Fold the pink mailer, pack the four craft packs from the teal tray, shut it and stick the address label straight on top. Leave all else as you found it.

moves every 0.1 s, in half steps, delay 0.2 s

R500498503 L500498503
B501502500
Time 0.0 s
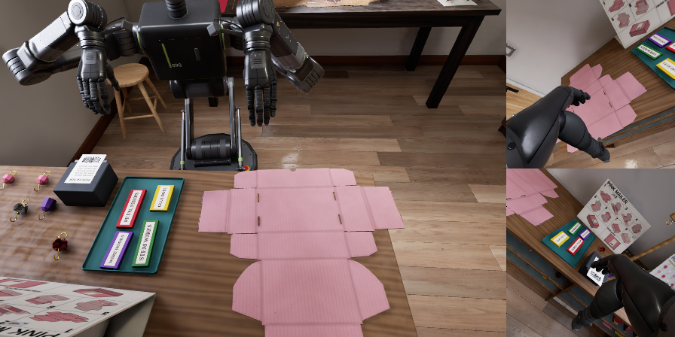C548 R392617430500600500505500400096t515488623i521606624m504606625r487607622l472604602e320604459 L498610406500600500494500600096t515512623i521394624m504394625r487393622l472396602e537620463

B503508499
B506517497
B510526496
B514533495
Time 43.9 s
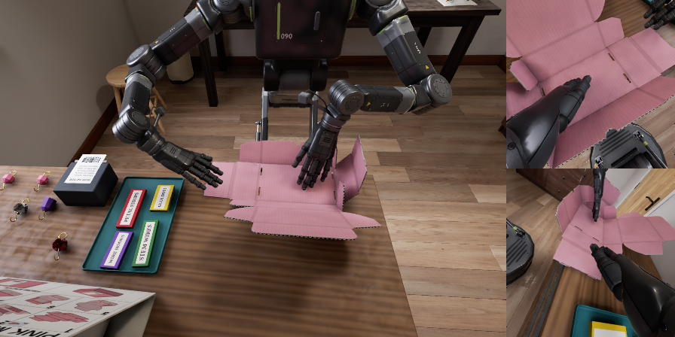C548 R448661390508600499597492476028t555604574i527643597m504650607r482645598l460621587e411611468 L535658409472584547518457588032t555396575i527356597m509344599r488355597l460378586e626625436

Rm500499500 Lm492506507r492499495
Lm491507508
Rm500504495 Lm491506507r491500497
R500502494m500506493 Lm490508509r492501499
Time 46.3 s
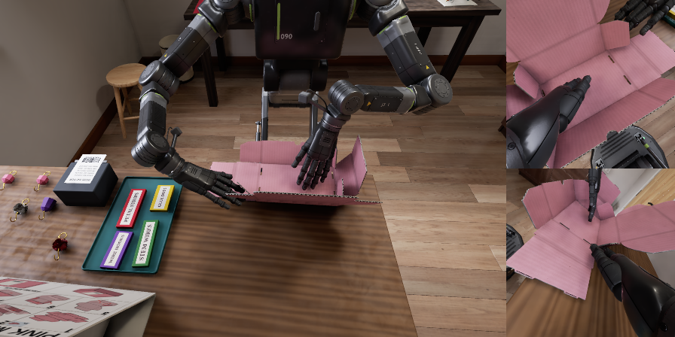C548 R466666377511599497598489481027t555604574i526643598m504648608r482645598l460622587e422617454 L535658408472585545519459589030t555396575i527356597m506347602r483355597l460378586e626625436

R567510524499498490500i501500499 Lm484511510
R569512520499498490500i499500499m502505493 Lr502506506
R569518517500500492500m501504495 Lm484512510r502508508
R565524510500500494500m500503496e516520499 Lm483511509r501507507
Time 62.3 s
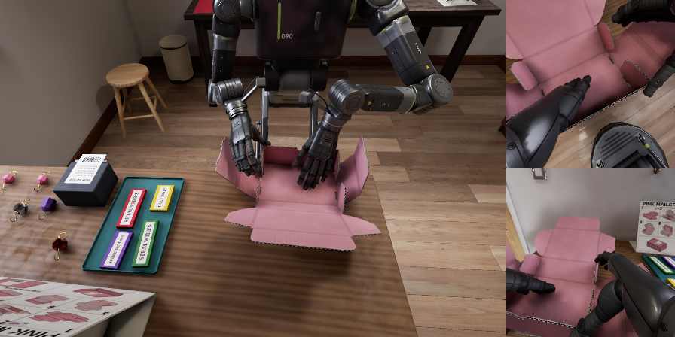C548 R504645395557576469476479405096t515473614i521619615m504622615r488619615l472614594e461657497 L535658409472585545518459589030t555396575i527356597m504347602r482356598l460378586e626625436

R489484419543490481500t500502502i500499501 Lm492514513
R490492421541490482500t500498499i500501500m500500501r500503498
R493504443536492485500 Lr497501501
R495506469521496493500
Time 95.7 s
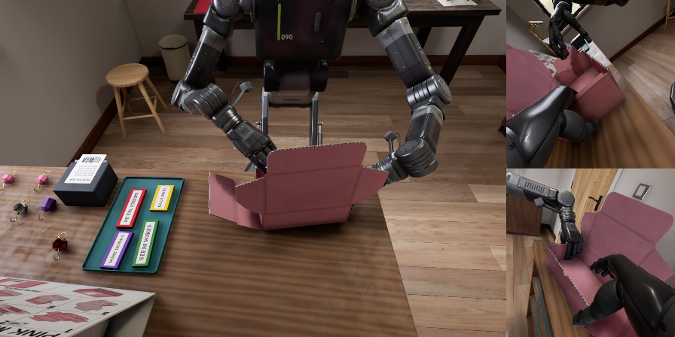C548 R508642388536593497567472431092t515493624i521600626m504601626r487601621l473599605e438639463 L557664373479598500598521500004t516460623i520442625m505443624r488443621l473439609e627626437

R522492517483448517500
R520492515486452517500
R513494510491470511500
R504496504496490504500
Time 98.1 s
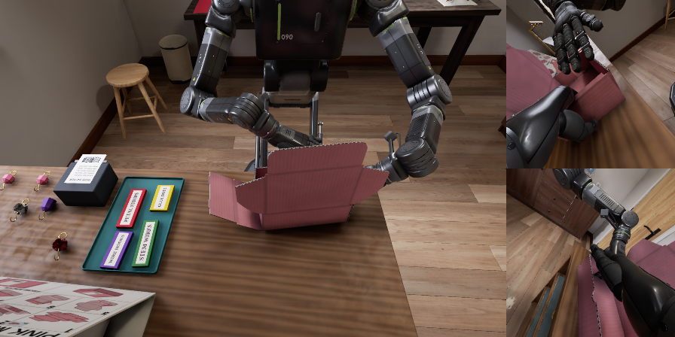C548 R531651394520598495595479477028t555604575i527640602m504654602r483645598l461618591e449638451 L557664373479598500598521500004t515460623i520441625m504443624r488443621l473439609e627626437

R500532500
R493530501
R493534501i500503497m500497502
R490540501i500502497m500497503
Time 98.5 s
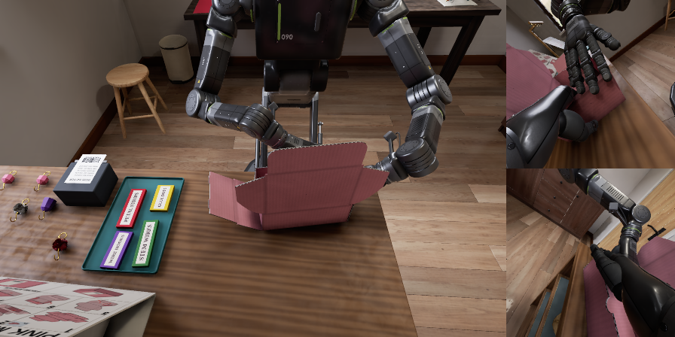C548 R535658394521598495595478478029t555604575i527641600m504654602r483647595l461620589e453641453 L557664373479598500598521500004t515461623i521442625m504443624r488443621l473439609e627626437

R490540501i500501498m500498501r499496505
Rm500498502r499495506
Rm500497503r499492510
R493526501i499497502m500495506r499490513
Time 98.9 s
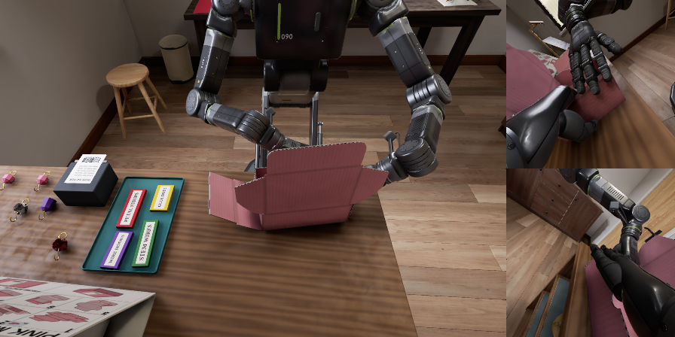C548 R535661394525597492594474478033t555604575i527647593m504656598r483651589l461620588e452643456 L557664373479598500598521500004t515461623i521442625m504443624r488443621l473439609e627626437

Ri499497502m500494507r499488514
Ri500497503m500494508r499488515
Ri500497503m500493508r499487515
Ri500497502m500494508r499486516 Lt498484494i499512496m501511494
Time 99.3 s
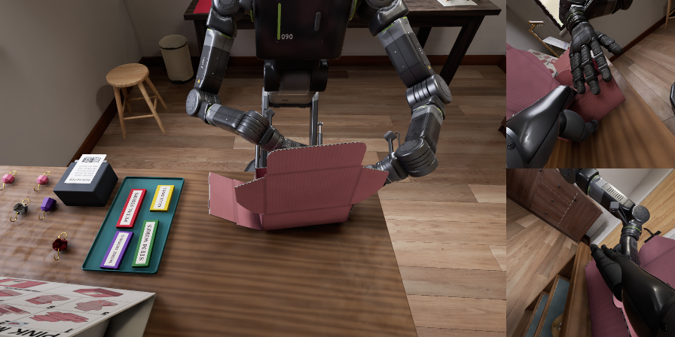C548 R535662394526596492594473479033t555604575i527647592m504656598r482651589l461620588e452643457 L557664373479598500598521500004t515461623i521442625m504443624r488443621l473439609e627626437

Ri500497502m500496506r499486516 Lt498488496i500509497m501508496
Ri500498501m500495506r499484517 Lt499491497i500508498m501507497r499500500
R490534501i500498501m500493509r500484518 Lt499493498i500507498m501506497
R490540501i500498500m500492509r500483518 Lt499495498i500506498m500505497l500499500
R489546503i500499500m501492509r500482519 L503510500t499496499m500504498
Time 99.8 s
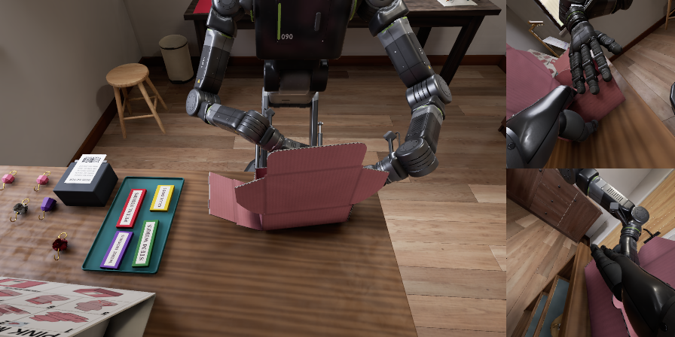C548 R535661394526596492594472479033t555604575i527646593m504657598r482650591l461621588e452643457 L557664373479598500598521500004t515461623i521441626m504443624r488443621l473439609e627626437

R489548503i501500498m501490511r499484518 Lt499497499i500505498
R489550503i501499499r499483519
R489552503r499480522 Lt499498499m501504498
Ri500497503m500490512r499478523
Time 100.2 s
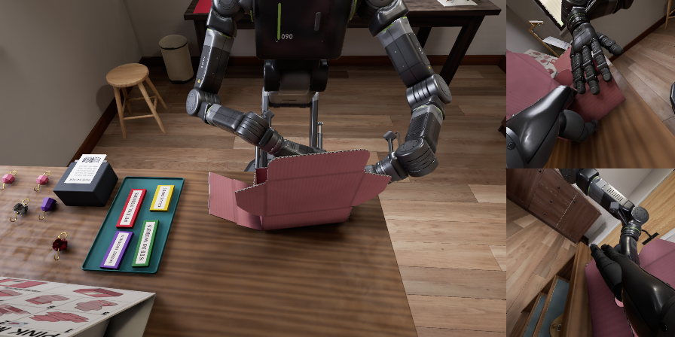C548 R535663394528595490593470479034t555604575i527647591m504658596r482651589l461621588e452644458 L557664373479598499598521500005t515461623i522440626m504442624r487442621l472438609e626626437

R487546504i500496505m500488514r499477525 Lt499499500i499505499
R487546504i500496506m500487515r500475526 Lm500503498
Ri500496507m501487515r500474526
Ri499495507m501486516r500472527 L503510500
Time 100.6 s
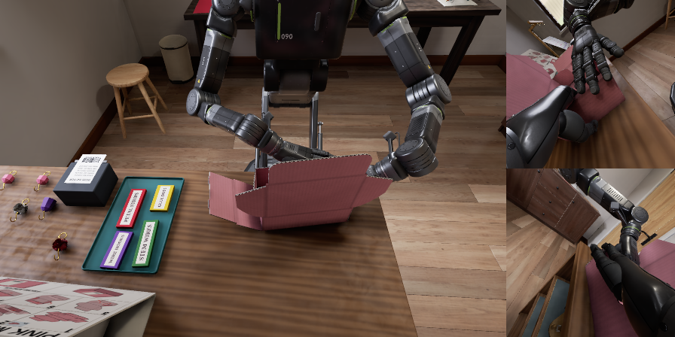C548 R535664394529595489593469479035t555604575i527647589m504659594r482652587l461621588e452644459 L557664373480598499598520500005t515461623i522440626m504442624r487442621l472438609e626626437

Ri499495507m501486516r500471528
Ri499494508m501485516r500470528
Rm501485517r500469528 Lt500492498i500511496m500506498
Ri499494508m501484517r500468529 Lt501483493i499516493m500508496r501502499
Rm501483518 Lt502479491i499518492m500509495r501503499
Ri500494508m501481519r500468528l500499500 L506510500i499517493m501509495
Ri500494508m501481519r500470526 L507508502
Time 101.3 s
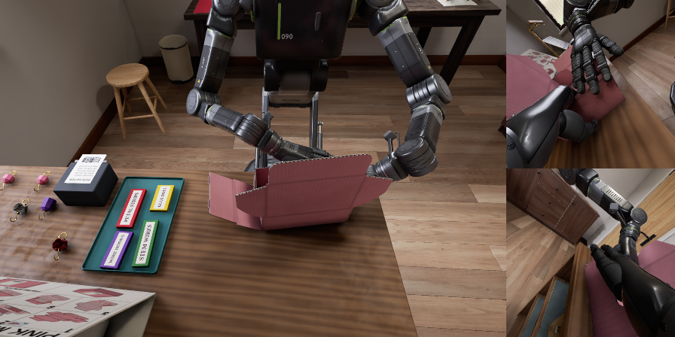C548 R536663394530595488593468480033t555604575i527646593m504656598r482650591l461621588e452644459 L557664373480598499598520500004t515460623i521441625m504442624r488442621l472438609e626626437

Ri499493509m501481518r500470526l500499500 L508508500
Ri499492509m501481518l499504495 L510508502
R484554504i499493508m501481518 L513508502
Ri499493508m501481518r500470525
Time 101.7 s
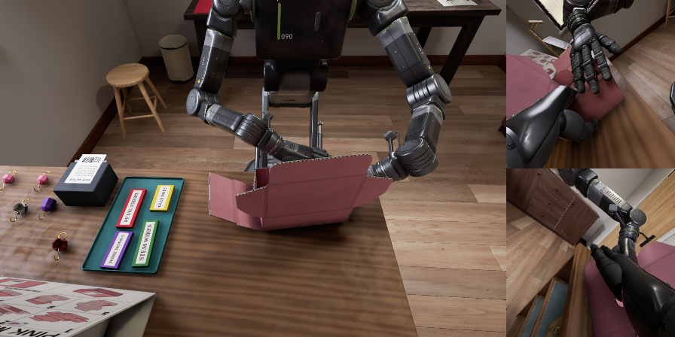C548 R536663393531594488592467480032t555604575i527646594m504655600r482649592l461618591e452644459 L557664373480598499598520500004t515460623i522441625m505442624r488443621l472438609e627626437

Ri499492509 Lt502481492i498515494m500510495
hold
Rr500470525 Li499516494
Ri499492508 Li499518493
Rm501481517r500470525
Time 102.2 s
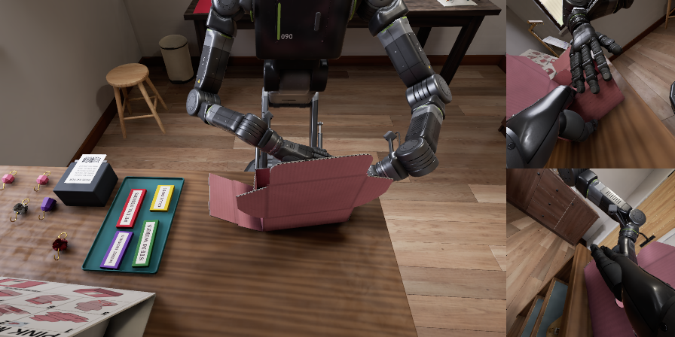C548 R536662393531594488592467480031t555604575i527645595m504654601r482648593l461620589e452644459 L557664373480598499598520500004t515459623i521440625m504442624r488443621l472438609e627626437

Ri498491509 Lt502482492i499516494
Ri498491509
Rr501469525 L506508500
L500508500t501486495i499512496m500508496
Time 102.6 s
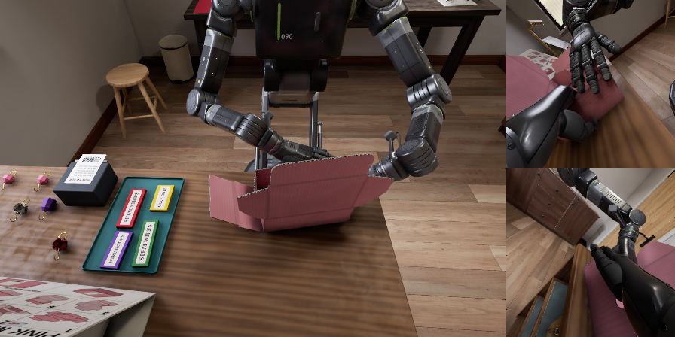C548 R536662393531594488592467480029t555604575i527643597m504653603r482648594l461620588e452644459 L558664373480598499598520500004t516459623i521440625m504442624r488443621l472438609e627626437

L500508500t500495499i499504499m500503499r500501500
Rm501483515 L500508500t500501500i500499500m500499500r500499500
Li500499500m500499500r500498500l500498500
Rm501484514 Lt500502500i500498500m500498500r500498500l500497500
Lt500502500m500498500r500498500
Lt500503500r500498500l500499500
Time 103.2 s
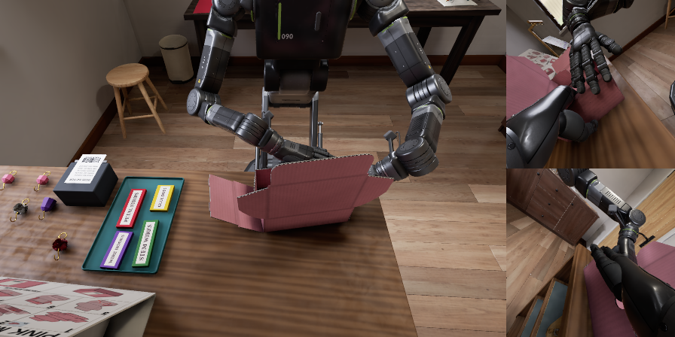C548 R536662393531594488592467480029t555604575i527643597m504652603r482648594l461621588e452644459 L557664373480598499598520500006t515460623i521438626m504440624r488442621l472437609e627626437

Ll500501500
Lt500505501i500498500m500498500r500498500l500499500
Rm501485514 L499502499500496500500t500505501i500498499m500499500r500498500
L497496500500492500500t500508502i500497499m500499500r500497500l500498500
L496490501501490501500t500511502i501497499m500497500r500496500l500497500
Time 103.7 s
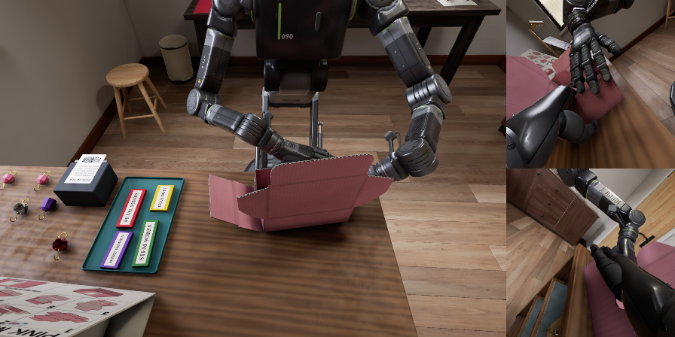C548 R536662393531594488592467480029t555604575i527643597m504652603r482648594l461621588e452644459 L557664373479598499598521500010t515462622i521436626m504438624r488439621l472435609e627626437

Rm501486513 L494488500501490501500t500510501i500498500m500496500r500495500l500496500
L494488497500490500500t500506501i500498501m500495501r500495500l500496500
R482556504 L494488497500490500500
R483546505i499492509m501487513
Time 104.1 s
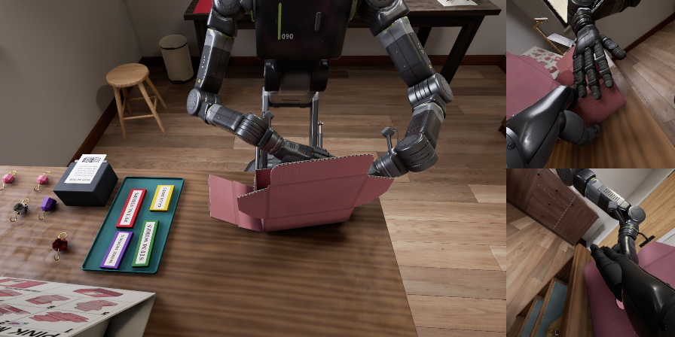C548 R536662393531594488592467480029t555604575i527643597m504652603r482648594l461621588e452644459 L557662374479598498598521507024t515472624i521433625m504435624r488434621l472432609e628626438

R484534504l500502497 L496496499500498500500i500499500
R486524503i499493508l500502497
R487518504l500502496
R487512504i499496504m501490509l500503495
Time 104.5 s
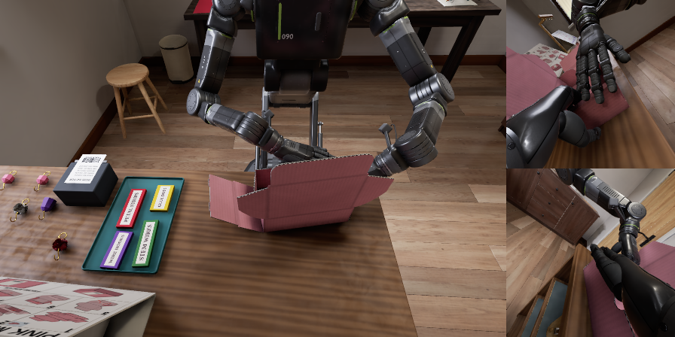C548 R536662394530595488593468480029t555604575i527643598m504652604r482647595l460621587e452644458 L557661374479598497597521511028t515475625i521432626m504432625r488431621l472429609e630626439

R490506504i499498501m501493506l499503495
R491498503i499500500r501475518l499503495
R494492503i500504496m500498502l500500499
R487484501i501505494m500502498r501479515
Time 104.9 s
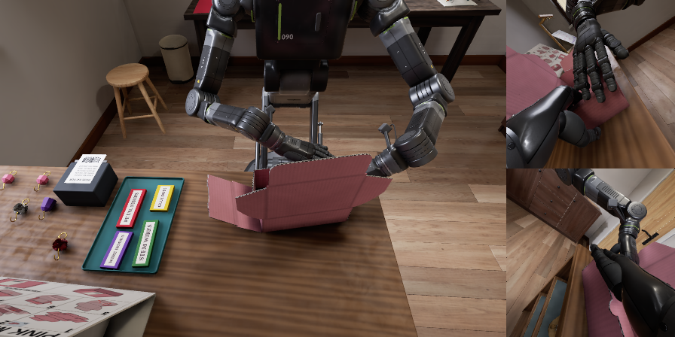C548 R535658394526596491594473479023t555604575i526637604m505645611r482641601l461622587e452642456 L556661373479598497597521511029t515475625i521431626m504432625r488431621l472429609e630626439

R482476501i501504495m499509491r501481513l500499500
R476470501m499510490r501484511l499503496
R479468501r501488507 Li500502500
R486478500t500501500r500496502
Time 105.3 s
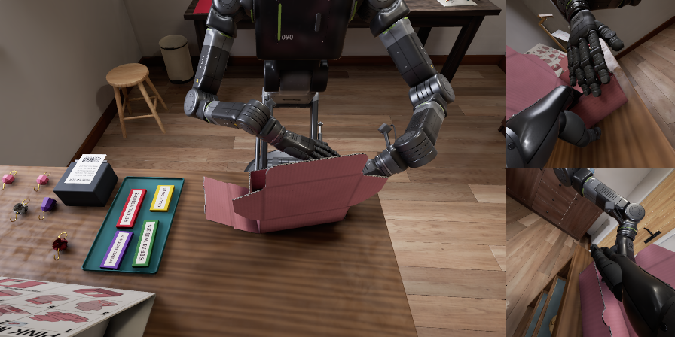C548 R534655394523597493595476478024t555603575i526641599m505644611r483631610l461620589e451640453 L556661373479598497597521511029t515475625i521430626m504431626r488431621l472429609e630626439

Rm500501499r499516489
Rr499520486
Rr500516488
Rr500510491
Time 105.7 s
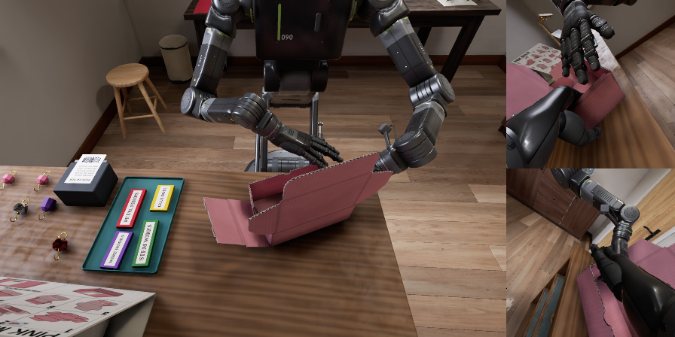C548 R531650394520598495595479477029t556604575i527643597m504653602r483623615l460621588e450638451 L556661373479598497597521511029t515475625i521432626m504431626r488431621l472429609e630626439

Rr500508492
Li500500499
R499498504
hold
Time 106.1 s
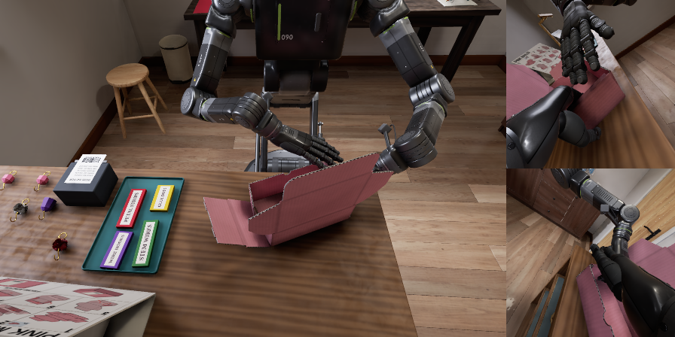C548 R531650394520598495595479477029t555604574i527643597m504654602r483642600l460621588e450638451 L556661373479598497597521511029t515475625i521431626m504431626r488431621l472429609e630626439

hold
hold
R465480492500490500500e487488493 L494498506500486500500
R430462482500480500500 L490498510500472500500
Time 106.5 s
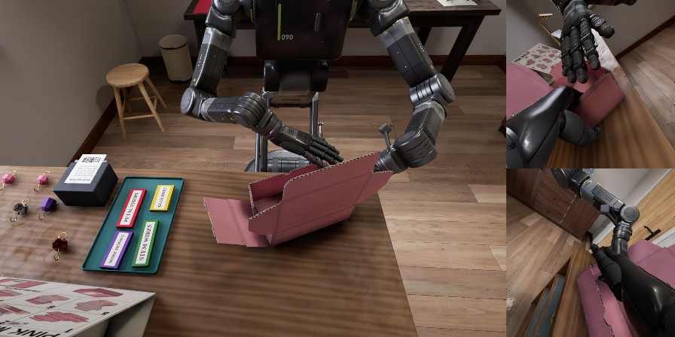C548 R531650394520598495595479477029t555604574i527643597m504654602r483645597l460621588e450638451 L556661373479598497597521511029t515475625i521431625m504431626r488431621l472429609e630626439

R411454477500474500500 L487496512500466500500
R411454480501476499500 L486496511500468500500t500496500i500501501m500503500r500502500l500503500
R415446490500486494500 L491498508500478500500i500503501m500504500r500504500
R419438503499494490500 L496500504t500494500i500504500m500506500l500505500
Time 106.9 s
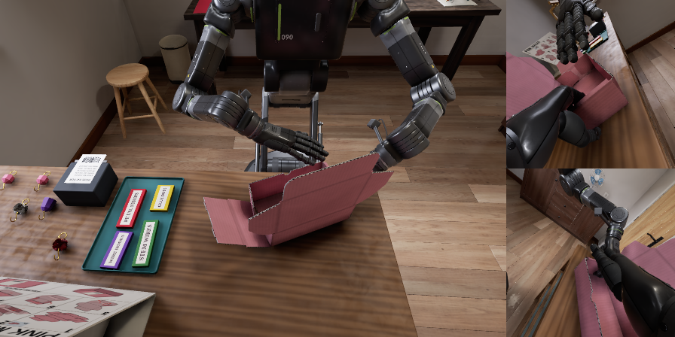C548 R517643390521598498597479491029t555604574i527643597m504654602r483645597l460621588e445633448 L554661375480598494593521529029t515475625i521431625m504431626r488431621l472429609e633627443

R423436510500498489500 Li500506500m500505500r500504500l500505500
R421436510500500489500 L499500501t500495498i500504499m500502499r500507500l500506500
R416446505500500489500 Lt500498500i500502500m500503500r500501500l500501500
R414462500500498489500 L499502501t500497500i500505500m500505500r500504500l501504500
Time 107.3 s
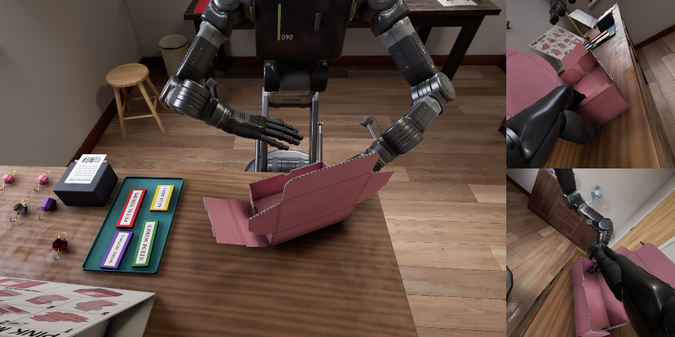C548 R501630390528596498596472496029t555604574i527643597m504654602r483645597l460621588e436627449 L554661375481598492591521536017t515469625i521437626m504438626r488436621l472436609e634628445

R411492488500498489500 Li500504500r500504500l501504500
R414522477500500489500 Lt500496500i500506500m500506500
R414542471502500490500 L501500501t500501500i500505500m500506500r500504500l500504500
R420546469500500492500 L501500501500502500500i500505500m500500499r500504500l500499500
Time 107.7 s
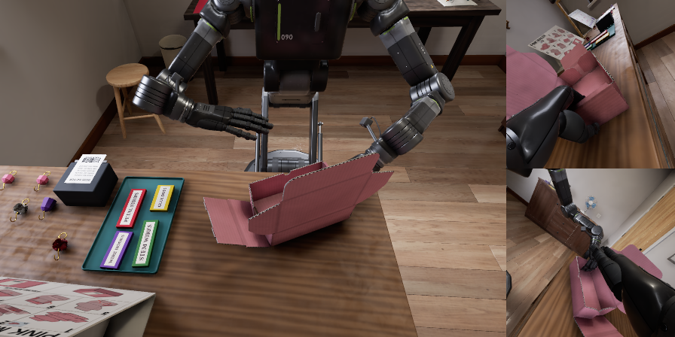C548 R485624389535594498593465497029t555604574i527643597m504654602r483645597l460621588e428623452 L553661375481598492591521536010t515466624i521441625m504442626r488441621l473440609e633629445

R423548469499500493500 L501500499500510500500i500506500r500505500
R423548469499500493500 L503500494500518500500t501488497i500505498m501504499r500507500l501500500
R423550469499500493500 L504498493500520500500t502476492i499510495m501508498l500501500
R427546470500500494500 L503498492500522500500t503468486i499514492m501510496r501503499
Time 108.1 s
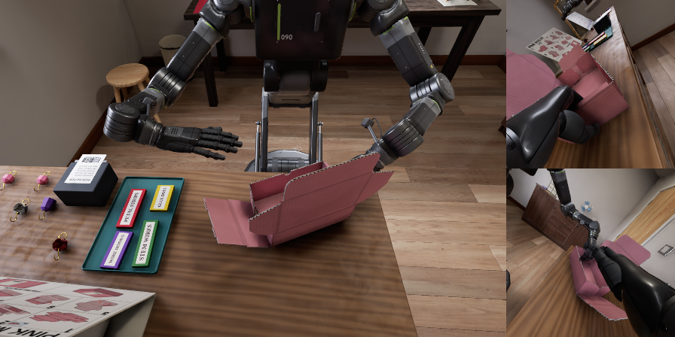C548 R465635382543590498590457497029t555604574i527643597m504654602r483645597l460621588e427623453 L553661375480598493593521531008t515468624i521446627m504444625r487446622l473440609e633628444

R455528482500500497500 L503498492500522500500i499516493r501505498
L503498492500522500500t502472487i498518492m500509496l500501500
L503498494500522500500t500472488r500503498
L503496494499522501500r500504498
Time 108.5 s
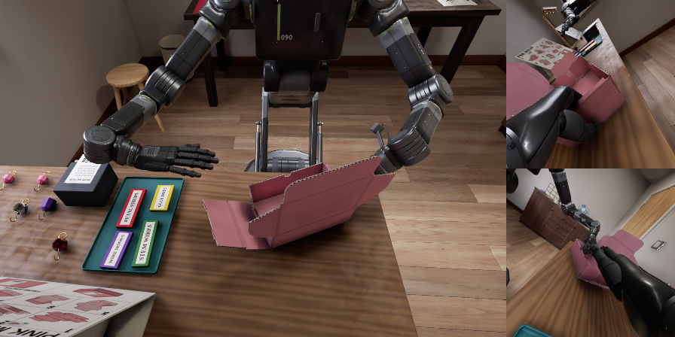C548 R453642377548588498588452497029t555604574i527643597m504654602r483645597l460621588e428618447 L554662373480598496596521518003t517463624i523444626m505446625r488449622l473441609e630627440

L504498493499522501500
L503498492500520500500t500473488i499520491r501502499l500501500
L500504497500512500500
L500510500500504500500
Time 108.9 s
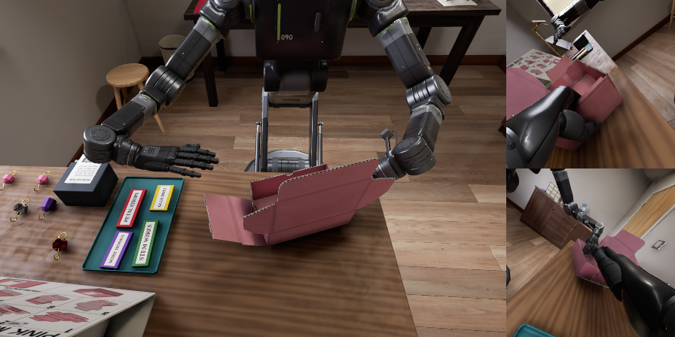C548 R453643377547588498588453497029t555604574i527643597m504654602r483645597l460621588e428618447 L554662371479598499598521500003t517463624i520443626m504447625r487450621l473442609e626625436

hold
Lt499473488r500501500l500501500
hold
hold
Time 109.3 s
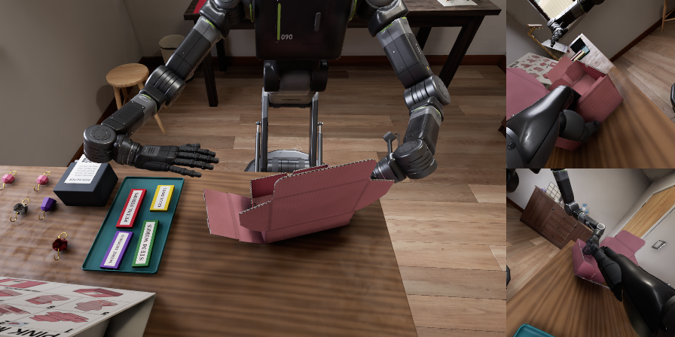C548 R453643377547588498588453497029t555604574i527643597m504654602r483645597l460621588e428618447 L554662370479598500598521497003t517463624i521443626m504447625r488450621l473443609e624624434

hold
hold
Lt498473488l500501500
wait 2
Rt503498501i500499502l500499500
Rt519481511i498491510m500494506r500498502
Rt522452530i496479519m500479516r501490510l501500500 Lt497473488m501508496l500501500
Rt500425543i495471521m500466519r503482516l505496504
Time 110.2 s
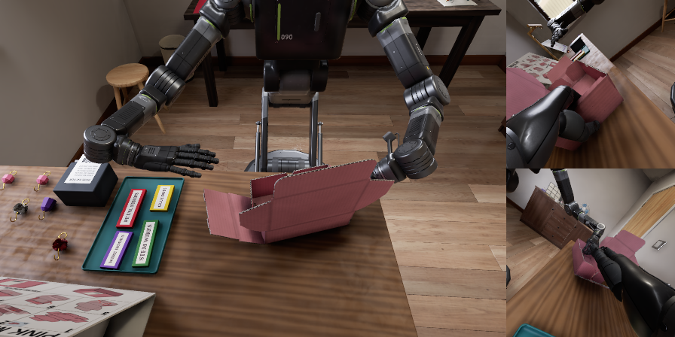C548 R453643377547588498588453497030t556604575i527643597m504654602r483645597l461620589e428618447 L554662370479598500598521497003t517463624i521443626m504447625r488450621l473445609e624624434

Rt456411539i496473516m500466514r504472518l508491508
Rt445431521i498483509m500477508r503479512l509489509
Rt456460503m500487503r502485507l506492506
Rt480482497r501490504 Lt496473488l500501500
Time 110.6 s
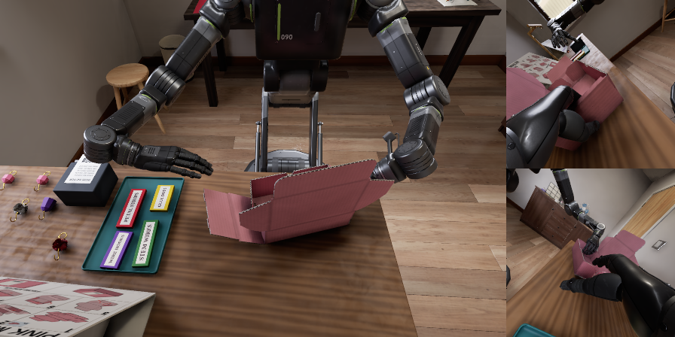C548 R453643377547588498588453497083t549515625i521610622m504615623r486620617l468611598e428618447 L554662370479598500598521497003t517463624i521443626m505447625r488450621l472446609e624624434

Rt491493498
Rt496502500i500499500r500493501l501497502 L501506501
R501496501t498502501i500499501m499496500 L501498501
Rt499505501i500496500m499495500r500496500l500497502 L501494501500504500500
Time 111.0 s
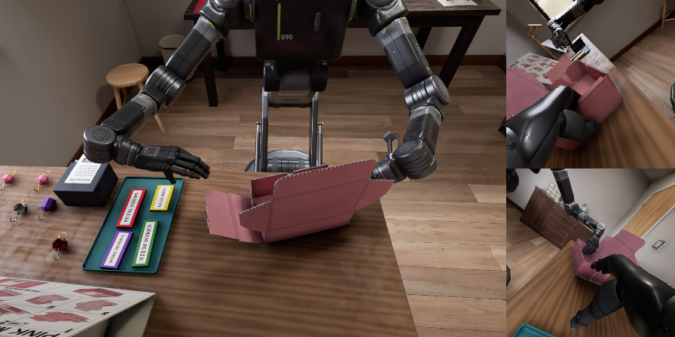C548 R453643377547588498588453497096t517488623i521604625m505607625r488607622l472605602e428618447 L554662370479598500598521497003t517463624i521443626m505447625r488450621l472447609e624624434

Rm500495500r500496500l500497502 L501494501500512500500t495474488r500502499l500501500
R501498504500500503500t500506500i500495500m500495500r500496500l500496502 L500496503500518500500
Rm500495500r500496500 L500496503500520500500
Rt500504500i500495500m500495500r500496500l500498501 L501496501500520500500
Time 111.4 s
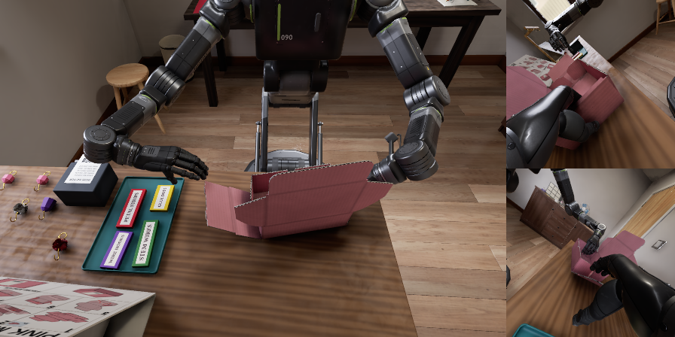C548 R453642376547588498588453497092t515493624i521599625m504602625r488602622l472601604e428618447 L554661370480598501598520493003t517463624i521444626m505447625r488450622l472447609e623624433

Rt500504500i500496500m500495500r500496500 L501498501500520500500
Rt500506500i500495500m500495500r500496500l500495502 L500498500500520500500
R501496504500500503500t500505500i500495500m500495500r500496500l501493503 L499498501500520500500
Rt500505500i500495500m500495500r500492500l501493503 L501496501499516501500
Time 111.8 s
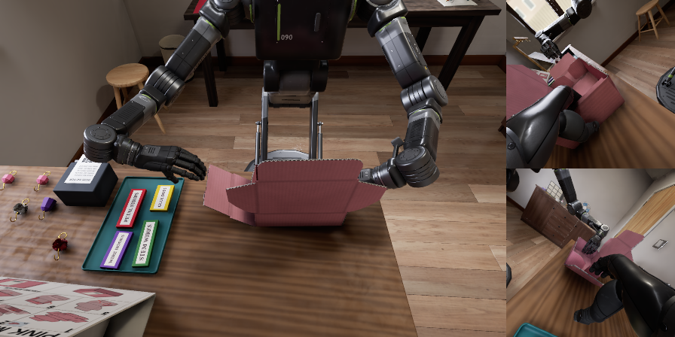C548 R453643377546589498589454497079t515500624i521593625m504595625r488596622l472598606e428618448 L554661371480598505595520477003t516463624i521444626m505447625r487449622l472448609e619621429

Rt500505500i500495500m500495500r500496500l500494502
Rt500505500i500495500m500495500r500493500l500494501 L501500501
Rt500505500i500495500m500495500l500496500 L501506501
R501498501499502501500t500505500i501495500m500495500r500491500l500496500 L501512501
